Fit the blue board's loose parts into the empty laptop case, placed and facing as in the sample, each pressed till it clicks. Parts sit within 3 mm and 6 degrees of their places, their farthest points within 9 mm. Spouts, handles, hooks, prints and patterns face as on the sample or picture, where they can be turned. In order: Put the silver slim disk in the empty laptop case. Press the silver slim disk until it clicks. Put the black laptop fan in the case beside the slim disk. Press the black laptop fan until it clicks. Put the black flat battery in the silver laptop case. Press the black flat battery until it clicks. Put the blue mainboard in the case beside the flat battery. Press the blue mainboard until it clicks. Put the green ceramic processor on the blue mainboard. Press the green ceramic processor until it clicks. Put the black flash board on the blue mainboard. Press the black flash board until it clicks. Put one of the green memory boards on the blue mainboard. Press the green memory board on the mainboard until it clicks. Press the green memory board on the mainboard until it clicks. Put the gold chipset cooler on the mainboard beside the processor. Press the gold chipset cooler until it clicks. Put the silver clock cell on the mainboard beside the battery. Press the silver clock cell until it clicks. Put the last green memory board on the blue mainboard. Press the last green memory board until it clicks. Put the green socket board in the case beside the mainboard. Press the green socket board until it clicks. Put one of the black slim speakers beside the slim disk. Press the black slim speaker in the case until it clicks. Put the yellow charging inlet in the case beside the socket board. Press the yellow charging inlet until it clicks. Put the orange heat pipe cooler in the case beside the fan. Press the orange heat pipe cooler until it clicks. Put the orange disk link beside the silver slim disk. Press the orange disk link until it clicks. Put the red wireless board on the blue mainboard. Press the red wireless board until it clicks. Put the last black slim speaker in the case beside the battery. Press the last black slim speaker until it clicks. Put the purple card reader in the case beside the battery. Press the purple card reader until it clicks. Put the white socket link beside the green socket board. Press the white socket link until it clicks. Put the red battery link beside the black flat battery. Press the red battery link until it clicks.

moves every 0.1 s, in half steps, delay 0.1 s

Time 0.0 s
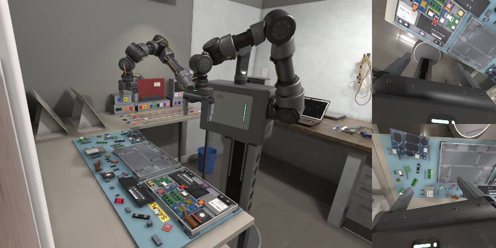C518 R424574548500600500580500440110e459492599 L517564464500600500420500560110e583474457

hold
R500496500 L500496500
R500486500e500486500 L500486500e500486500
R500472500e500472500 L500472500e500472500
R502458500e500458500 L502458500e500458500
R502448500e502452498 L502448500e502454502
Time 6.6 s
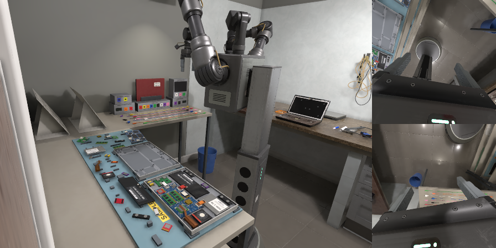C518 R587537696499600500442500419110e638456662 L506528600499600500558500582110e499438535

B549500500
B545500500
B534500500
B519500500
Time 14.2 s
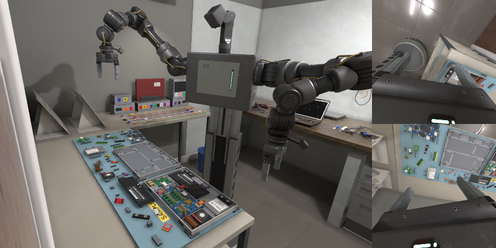C518 R401538538500600500589500454110e427456595 L587605426500600500433500426110e640507420

R496502505498498499500
R489506511496496499500
R484512519494492500500
R476518527492490499500
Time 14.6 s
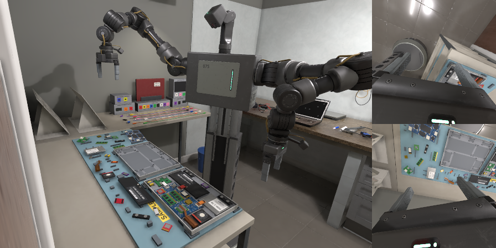C518 R400538539500600499589499455110e427457596 L587605426500600500433500426110e640507420

R471524534492486499500
R467532539490482498500
R466542542487476499500
R467556545486472498500
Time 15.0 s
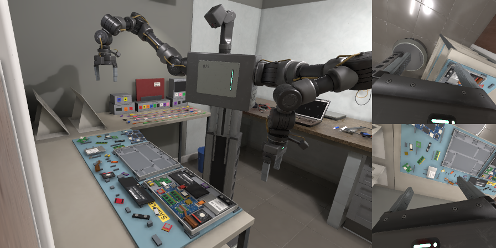C518 R395543545502600493593496464110e425463604 L587605426500600500433500426110e640507420

R468568543486468499500e484572556
R472580538485464500500e480582550
R477592532485458500500e476592544
R485602522485452500500e474594533
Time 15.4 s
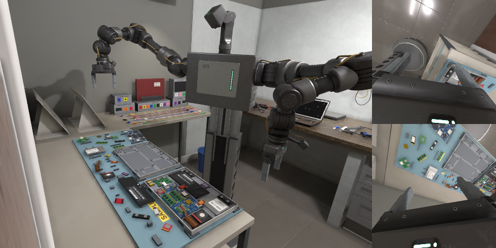C518 R388556554506598483599492486110e422477615 L587605426500600500433500426110e640507420

R490612509484444502500e470600520
R498616495485440505500e469602507
R506618481487434506500e466602493
R513618468488428508500e464598477
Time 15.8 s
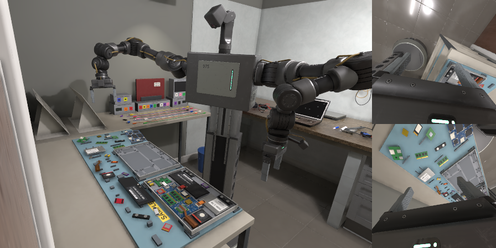C518 R386578556513596475597493523110e416497620 L587605426500600500433500426110e640507420

R515610458489424511500e463590464
R516600450490422513500e464578451
R514592443490418513500e463566438
R513580441493418517500
